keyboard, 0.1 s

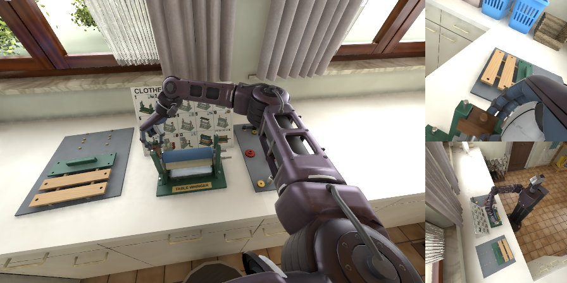R -194 383 351, 5 95 -31, -99 2 -10, 20, tips 13 23 104, 20 56 105, 5 57 105, -9 36 47, -18 35 42. Base. Head -28 46. Camera 561, 0 72 69, 100 0 0

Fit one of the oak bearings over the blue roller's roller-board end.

> f6 x15 thumb 0 -1 1 middle 0 1 0
